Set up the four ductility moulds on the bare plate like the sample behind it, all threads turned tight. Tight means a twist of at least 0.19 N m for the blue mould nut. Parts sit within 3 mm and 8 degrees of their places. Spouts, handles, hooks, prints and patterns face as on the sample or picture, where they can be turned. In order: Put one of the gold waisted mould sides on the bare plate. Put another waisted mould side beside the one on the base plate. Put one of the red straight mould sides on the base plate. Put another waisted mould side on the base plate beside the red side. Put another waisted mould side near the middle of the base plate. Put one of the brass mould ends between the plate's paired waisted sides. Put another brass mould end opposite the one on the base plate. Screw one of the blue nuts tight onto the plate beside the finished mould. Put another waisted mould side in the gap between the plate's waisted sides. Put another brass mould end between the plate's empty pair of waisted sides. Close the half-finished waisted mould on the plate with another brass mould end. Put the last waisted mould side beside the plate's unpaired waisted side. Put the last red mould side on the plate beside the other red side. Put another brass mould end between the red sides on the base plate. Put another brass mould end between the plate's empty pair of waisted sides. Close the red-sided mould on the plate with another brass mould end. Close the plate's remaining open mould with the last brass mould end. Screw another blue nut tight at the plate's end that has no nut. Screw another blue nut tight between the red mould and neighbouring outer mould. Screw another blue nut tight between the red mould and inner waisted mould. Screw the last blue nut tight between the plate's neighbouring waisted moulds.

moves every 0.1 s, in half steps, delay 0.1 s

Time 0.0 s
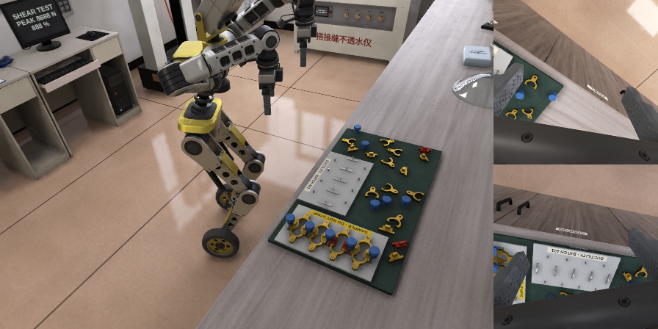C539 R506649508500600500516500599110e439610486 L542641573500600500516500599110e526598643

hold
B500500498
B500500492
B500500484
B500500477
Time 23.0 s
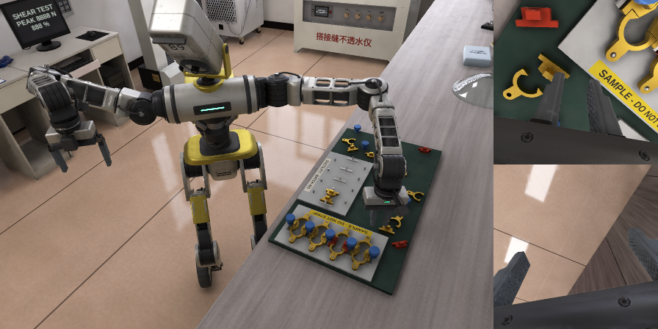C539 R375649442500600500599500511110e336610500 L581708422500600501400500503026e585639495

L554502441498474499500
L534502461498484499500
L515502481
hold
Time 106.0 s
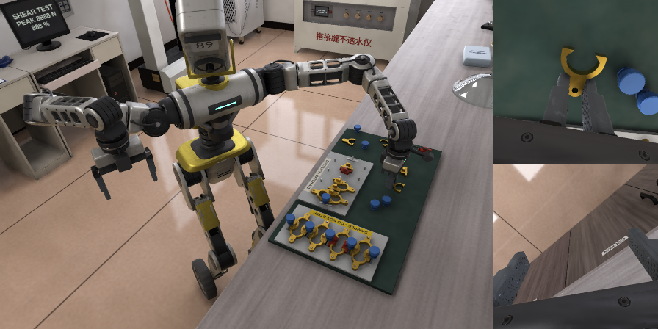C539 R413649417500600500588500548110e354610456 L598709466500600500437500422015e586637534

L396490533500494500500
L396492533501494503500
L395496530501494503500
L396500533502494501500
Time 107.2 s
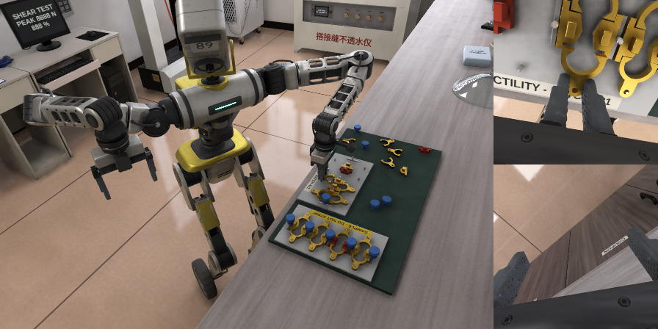C539 R413649417500600500588500548110e355610456 L548710482500600500445500416015e586636540

L500500500
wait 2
L500502500
L500508500
L500512500
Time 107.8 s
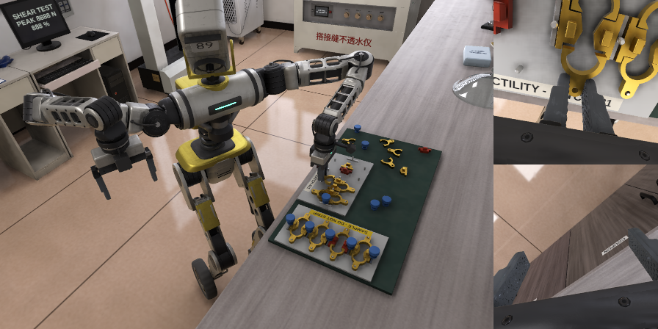C539 R413649417500600500588500548110e354610456 L548711482500600500445500416015e586637540

L500514500
L500514500
L500512500
L500508500
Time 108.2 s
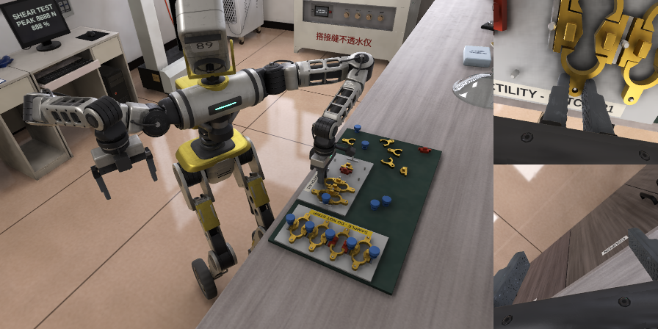C539 R413649417500600500588500548110e354610456 L548714482500600500445500416015e586638539

hold
L500500500
hold
L500500500500500500511
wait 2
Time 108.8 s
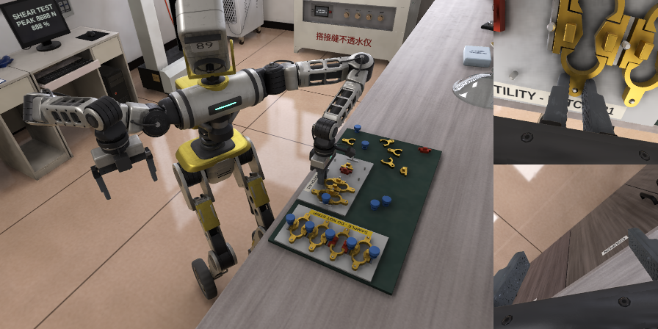C539 R413649417500600500588500548110e355610456 L548715482500600500445500416020e586638539

hold
L500498500
L500484500
L504468500
L524468501500498500500
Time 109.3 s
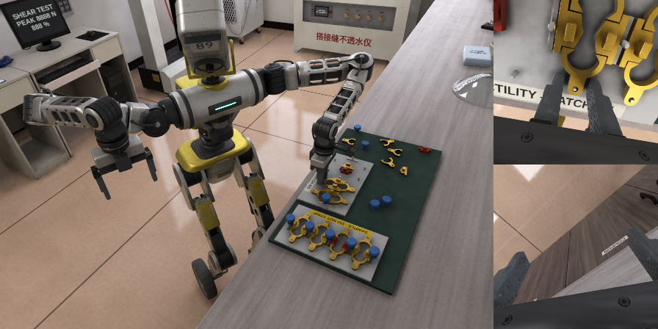C539 R413649417500600500588500548110e355610456 L548713482500600500445500416026e586638540

L547476505500496500500
L578488507500494500500
L600498508500492500500
L610500511500490500500
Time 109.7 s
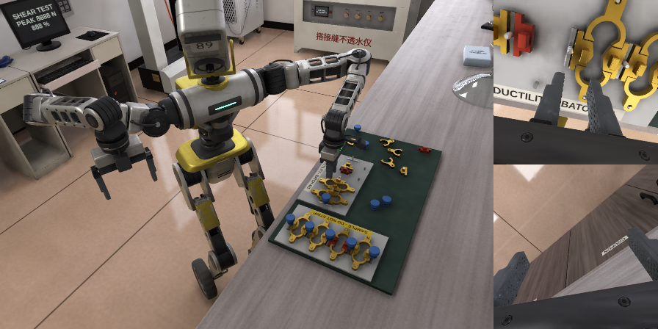C539 R413649417500600500588500548110e355610456 L558708483500600500448500415026e586637548

L610500511500492500500
L610500511501492498500e495500522
L608502510501490498500e498498508
L609502508500492500500e499496502
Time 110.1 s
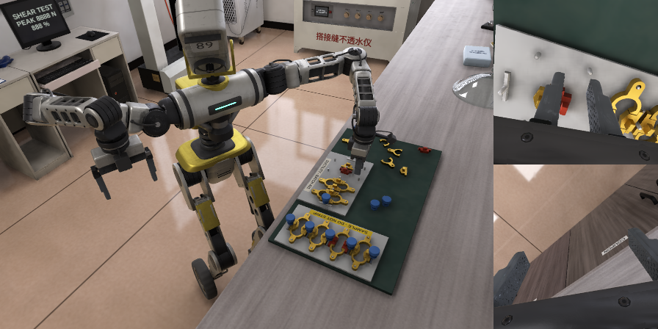C539 R413649417500600500588500548110e354610456 L583708486499600500453500411026e585639556

L610502511500492500500
L609500508499492497500
L604502508499492497500
L583502506501492498500
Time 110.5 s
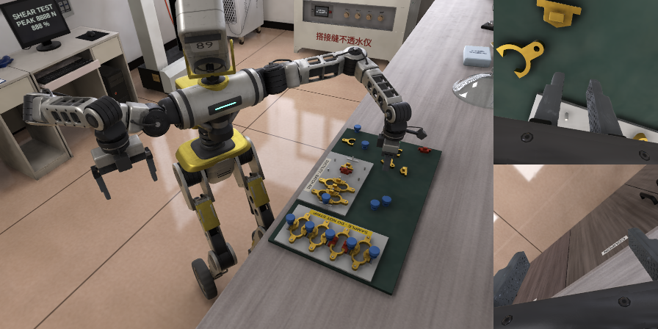C539 R413649417500600500588500548110e354610456 L607708488499600500459500409026e585638555

L557500503
L529500502
hold
hold
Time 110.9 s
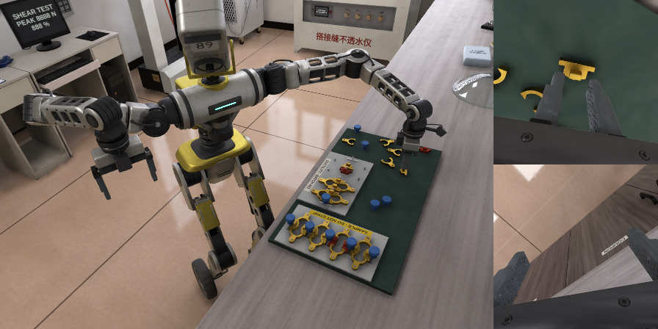C539 R413649417500600500588500548110e354610456 L620708489500600500463500407026e586639550

hold
L502514501
L502528501
L500528500
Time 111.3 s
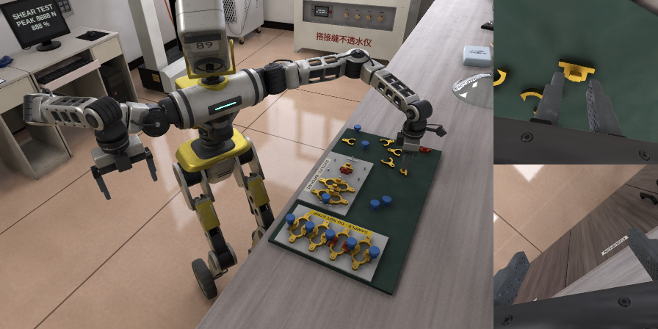C539 R413649417500600500588500548110e354610456 L621710489500600500463500407026e586639550

L500518500
L500510500
hold
hold
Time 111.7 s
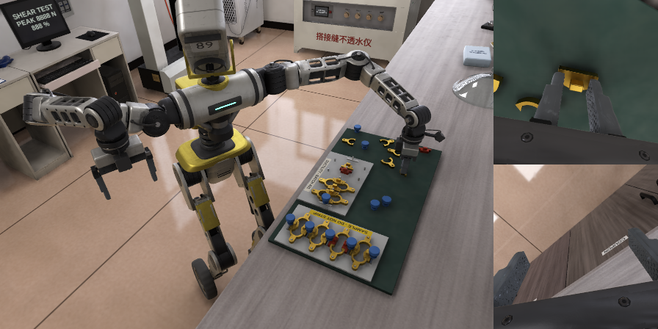C539 R413649417500600500588500548110e354610456 L621714489500600500463500407026e586640549

hold
L500498500500500500474
hold
L500500500
hold
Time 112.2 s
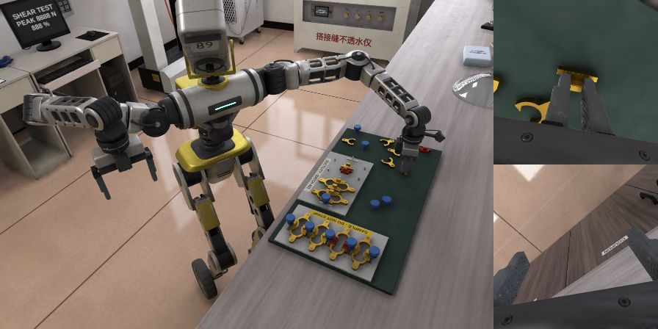C539 R413649417500600500588500548110e354610456 L621714489500600500463500407013e586640549

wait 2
L500488500
L500468500
L489464503498490499500
L468476513500470500500
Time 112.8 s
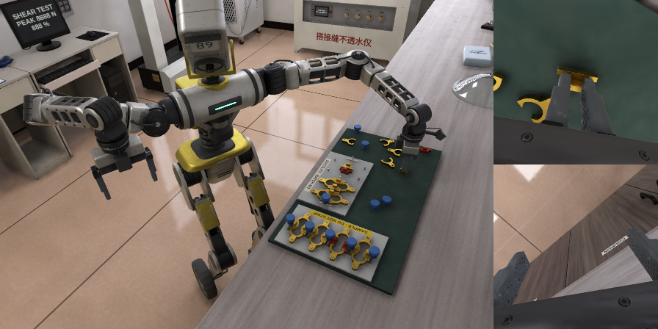C539 R413649417500600500588500548110e354610456 L621711489500600500463500407013e586639550

L445486523500448500500
L422490531500428500500
L408492537499414502500
L403492537499408502500
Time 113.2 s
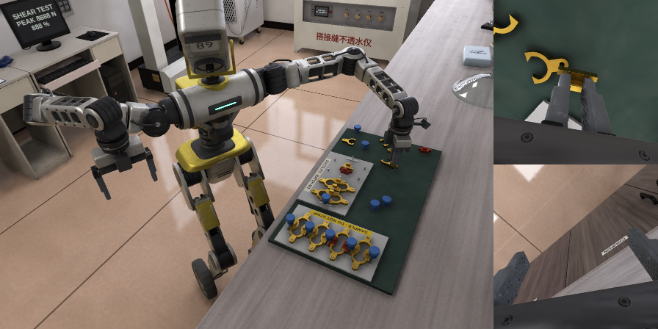C539 R413649417500600500588500548110e354610456 L609707494501600500499500400013e584640560

L403490537501408503500
L403492537501410503500
L418496531502422501500
L442498524502444501500
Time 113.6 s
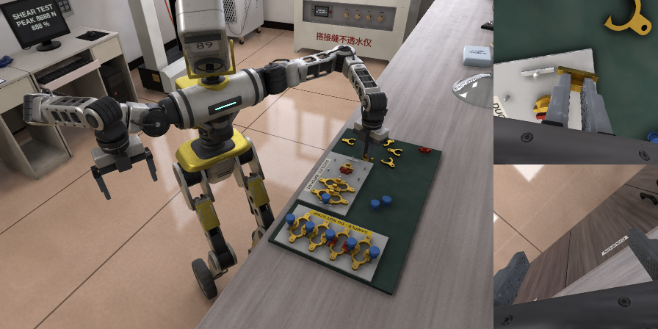C539 R413649417500600500588500548110e354610456 L588705502500600499563499423013e579643573

L466504513501466503500
L483510507499484502500
L492510502500494500500
hold
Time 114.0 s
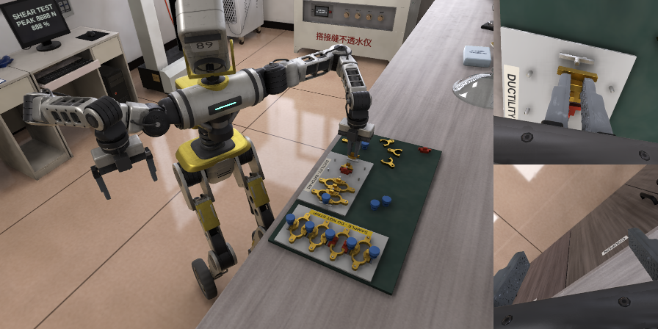C539 R413649417500600500588500548110e354610456 L579706505500600500583500444013e577644577

hold
hold
L502508501
L500516500
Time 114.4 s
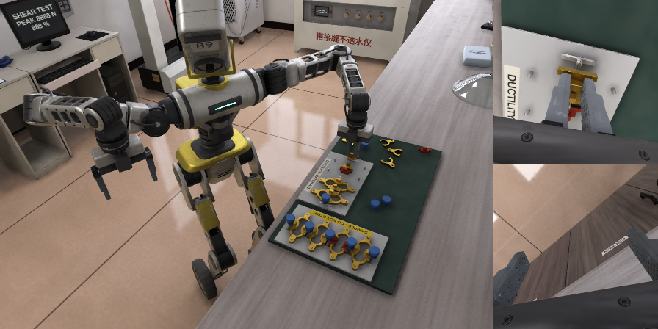C539 R413649417500600500588500548110e354610456 L578706505500600500583500445013e577644577

L500518500
L502518501
L502516501
L500512500
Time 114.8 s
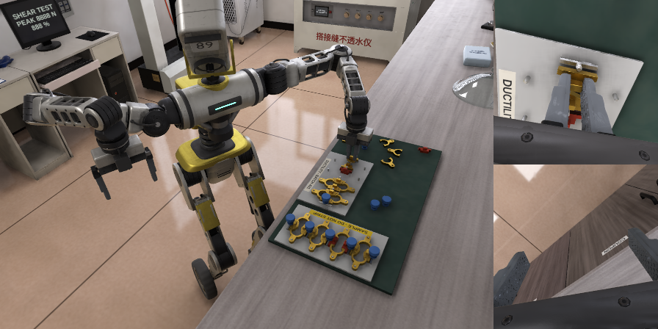C539 R413649417500600500588500548110e354610456 L579710505500600500583500445013e577644577

L500506500
L500502500
hold
hold
L500500500500500500513
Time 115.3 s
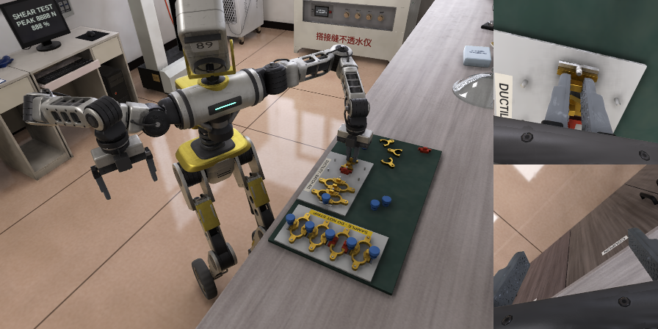C539 R413649417500600500588500548110e354610456 L579712505500600500583500445013e577644576

hold
hold
hold
L500492500
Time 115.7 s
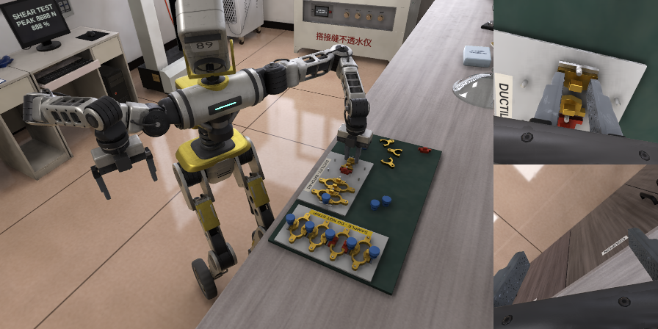C539 R413649417500600500588500548110e354610456 L579712505500600500583500445026e577644576

L500476500
L514474503500498500500
L540488505500496500500
L574498510500494500500
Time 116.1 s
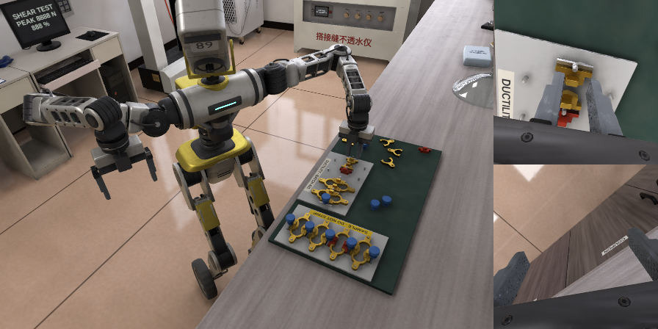C539 R413649417500600500588500548110e354610456 L581708506500600500584500446026e577644577

L605500515500492500500
L624500518500492500500
L628502518500492500500
L628502518501490498500
